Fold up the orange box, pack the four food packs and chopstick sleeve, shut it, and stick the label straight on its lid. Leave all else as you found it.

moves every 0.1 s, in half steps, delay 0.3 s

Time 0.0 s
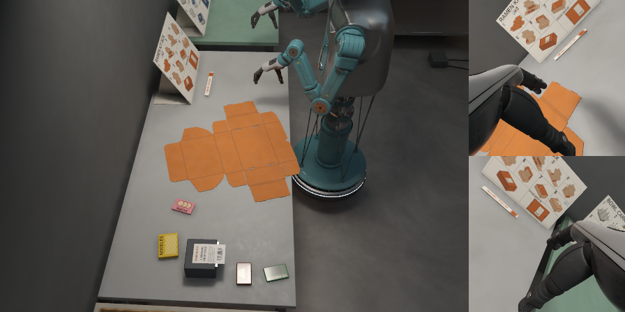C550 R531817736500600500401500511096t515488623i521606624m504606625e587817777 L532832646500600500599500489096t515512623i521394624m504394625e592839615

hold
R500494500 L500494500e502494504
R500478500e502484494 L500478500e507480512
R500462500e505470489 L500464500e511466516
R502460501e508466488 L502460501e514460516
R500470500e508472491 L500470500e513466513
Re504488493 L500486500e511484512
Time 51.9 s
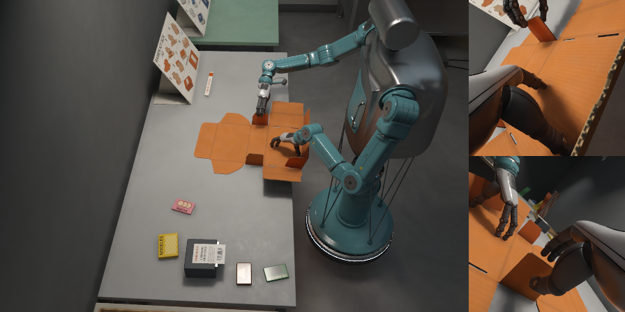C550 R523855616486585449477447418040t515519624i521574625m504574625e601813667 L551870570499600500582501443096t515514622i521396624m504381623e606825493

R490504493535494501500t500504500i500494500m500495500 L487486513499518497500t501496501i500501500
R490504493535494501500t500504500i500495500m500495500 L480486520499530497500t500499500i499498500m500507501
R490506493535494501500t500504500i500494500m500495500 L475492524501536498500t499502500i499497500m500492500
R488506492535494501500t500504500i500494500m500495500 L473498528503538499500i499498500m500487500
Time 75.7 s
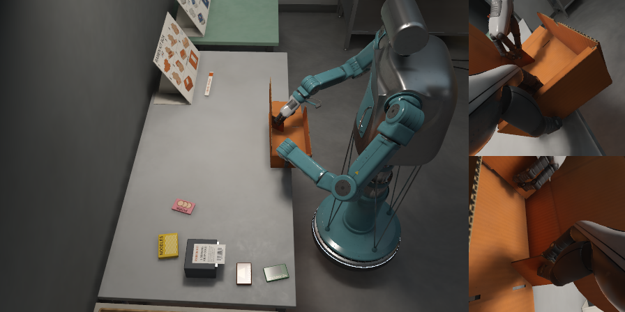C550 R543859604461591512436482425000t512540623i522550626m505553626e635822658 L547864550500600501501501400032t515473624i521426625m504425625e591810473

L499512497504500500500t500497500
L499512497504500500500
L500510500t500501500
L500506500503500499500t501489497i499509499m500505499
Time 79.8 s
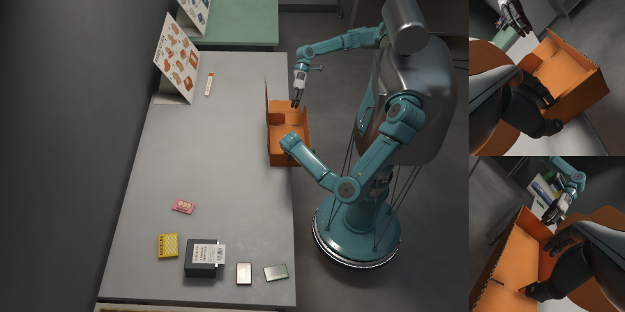C550 R563839619485595472480469407064t515507624i521586625m505586625e636800684 L548849547499600503501503400028t515477624i521434624m504434623e590805467

R559514500465492499500 Li500492502m500490504
R562522493464500500500 Li500492502m500490505
R557526489464504500500 L503536492i500491502m500489505
R541538496463504502500
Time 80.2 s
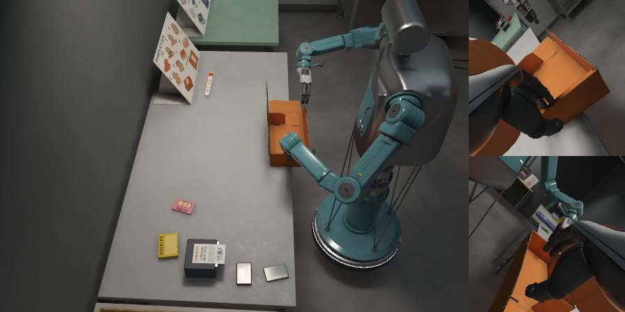C550 R572838622495590456492456411064t515507624i521586625m505586625e640801685 L548849547499600503501503400028t515477624i521433625m504434623e591805467

R522550502463502502500 Li500491502m499488505
R505558508465500503500 Li500491502m499488506
R492556509470500502500
R490538505483500501500 Li500490502m499487506
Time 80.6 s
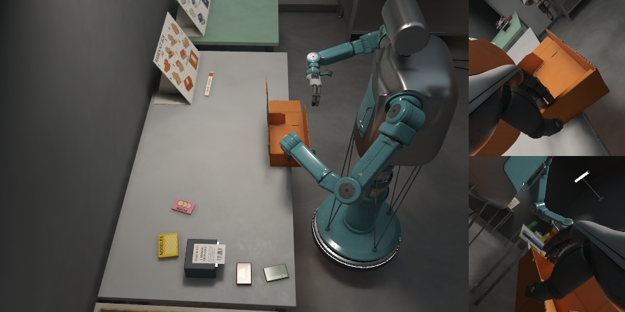C550 R585844620492572431492431428064t515507624i521586625m505586625e652806682 L548849547499600503501503400030t515477624i521432625m504432623e591805466

hold
Lm499487506
R497500501 Li500495501m499486507
Li500505499m499484507
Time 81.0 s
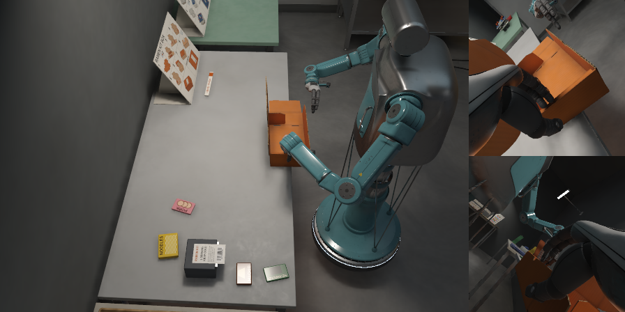C550 R584853620491558419493419442064t515507624i521586625m505586625e649815673 L548849547499600503501503400031t515477624i521431625m504431624e591805466

L502526494495500497500t500506500i500502498m499476506
L501508498498500499500t500511500i500495498m499468505
L503488509500496500500t500516500i500487499m499460503
L510468525500490500500t500517500i500484500m500470498
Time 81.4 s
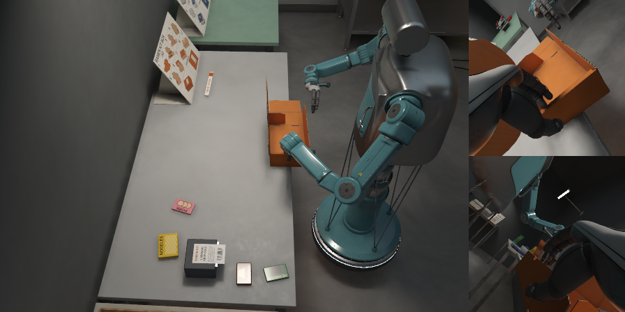C550 R584853621491559420493419441064t515507624i521586625m505586625e649815673 L548849547498600503501503400033t515477624i521425627m504433623e591805466

L511460531500480500500t500518500i500483500m501493497
L511476531499470497500t501517499i500483499m501499498
L508492532499464497500t501514499i500487499m500499500
L508496532500462500500m500498500
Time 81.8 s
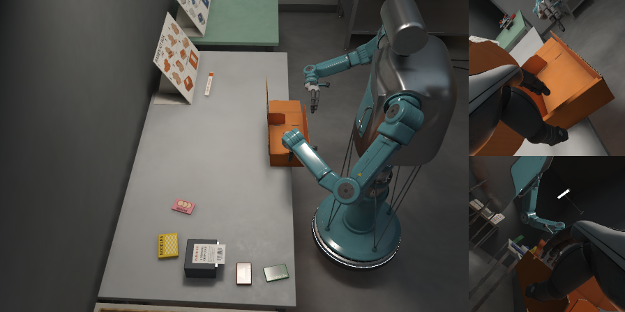C550 R584853621491559420493419441064t515507624i521586625m505586625e649815673 L549845550498600504506504400078t515495624i521410625m504394626e591805466

L508496532502462501500
L508496532502462501500t500501500
L508496532501462498500
L507496533501462498500
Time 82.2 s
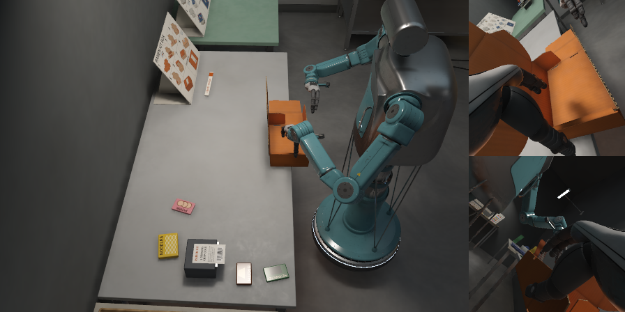C550 R584853620491559420493419441064t515507624i521586625m505586625e649815673 L551843555498600503528503404096t515511623i521394624m504393625e591808469

L507498533500462500500
L504502534500460500500
L500508533500460500500
L496514536498462499500
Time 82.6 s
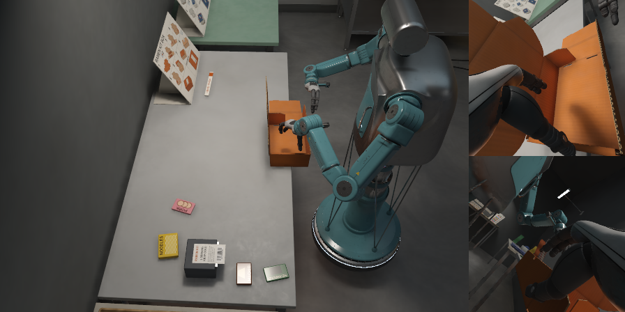C550 R584853620491559420493419441064t515507624i521586625m505586625e649815673 L553842563498600503556504417096t515512623i521395624m504393625e594814476

L491526537498462499500
L488540537500462500500
L490564530500470500500
L494586517500482500500
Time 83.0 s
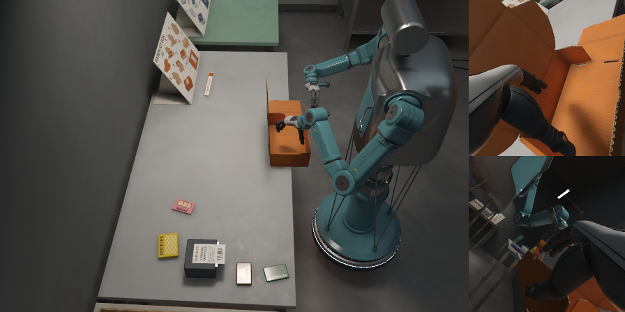C550 R584853620491559420493419441064t515507624i521586625m505586625e649815673 L552844570498600502577503437096t515512623i521395624m504393625e596820487

L497596508
L501586503
L504564498498500499500e512504496
L506544494497500498500
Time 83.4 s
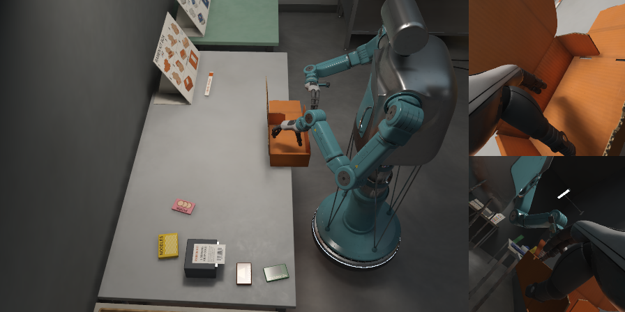C550 R584853621491559420493419441064t515507624i521586625m505586625e649815673 L551858575498600501588502452096t515512623i521395624m504393625e601824497

L508532491494500494500
L515528488494500491500
L516532486493500488500
L512530489493500488500m500504502
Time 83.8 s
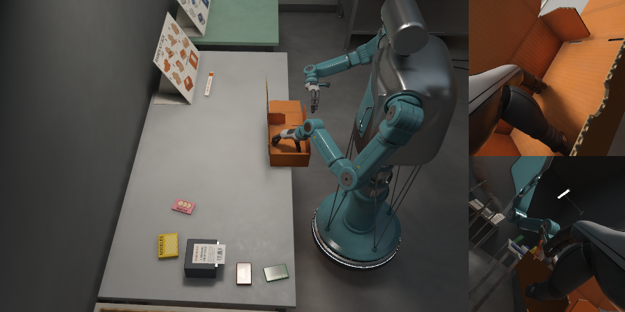C550 R584853620491559420493419441064t515507624i521586625m505586625e649815673 L551869575499600500588501452096t515512623i521395624m504393625e604826497

Lm500507503
Lm500509503
Lt500502499m500510504
R494502501 Lm500511504
R470512507497500501500 Lm500512505
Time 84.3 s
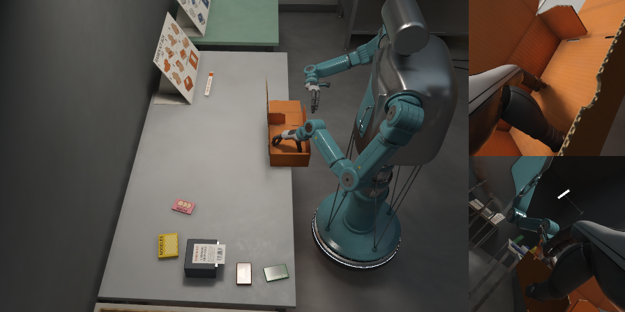C550 R584853620491559420493419441064t515507624i521586625m505586625e649815673 L552870574499600499588500452096t515511623i521393624m504388623e605826497

R442522512494500501500 Lm500514505
R422520507494500501500 Lt500502500m500515505
R415512495 L508530491m500516504
R418510476 Lm500516504
R427512455 Lm500517504
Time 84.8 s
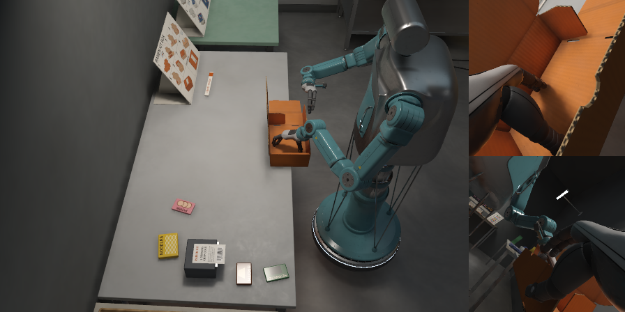C550 R579855622491557419494418443064t515507624i521586625m505586625e642816670 L552870574499600500588501452096t515512623i521394624m504388624e605826496

R444514435 Lm500518504
R466514423t498500500e471506464 Lm500519504
R496514419500500500500e506516476 Lm500520504
R518512421t498500500e533524483
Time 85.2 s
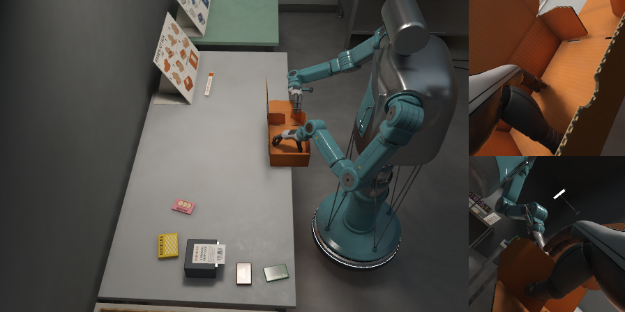C550 R563858617491556418494417444064t516507624i521586625m505586625e624817660 L552870575498600500588502452096t515513623i521394624m504389624e605826496

R537510436e549526494 Lm501521504
R541504455 Lt500499500m501522503
R528502475t501501500
Lt500498500m501523503
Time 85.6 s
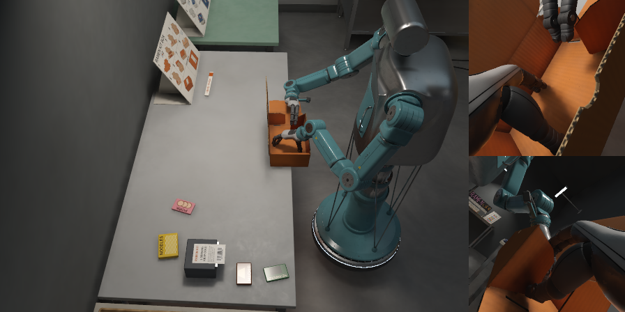C550 R560860601491556418494417444065t514507624i521586625m505586625e623820654 L552870575498600500588502452096t515513623i521394624m504390625e605826496

Lm501524503
Rt502501501 Lt500497501m500524503
R500500500 Lt500497501m500525503
R496500502 Lt500496501
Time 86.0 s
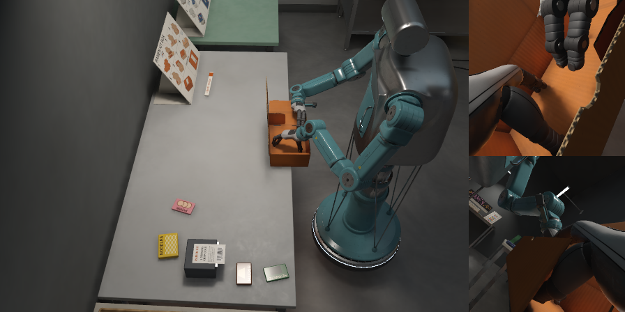C550 R566861595490556418494417444065t513507624i521586625m505586625e630823654 L552870575498600500588502452096t515513622i521394624m504390625e605826496

R477498521t502502500 Lt500495501m500526503
R458496542 Lm501527502
R459494567 Lt501496501
R474490581 Lt501497500m501528502
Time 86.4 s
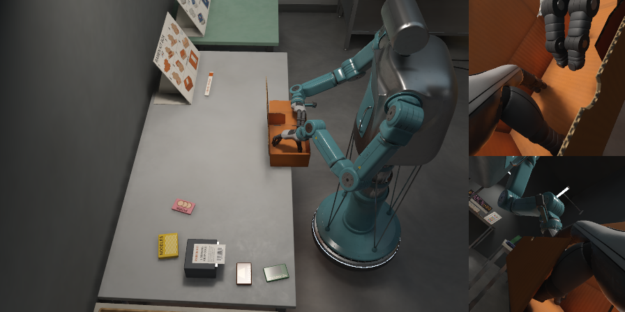C550 R566861595491556418494417444064t514507625i521586625m505586625e630822654 L552870575498600500588502452096t515512623i521394624m504390625e605826496

R490490577t500499500 Lm500528502
R502490563 Lm500528502
R506496535 Lt500497501m500528502
hold
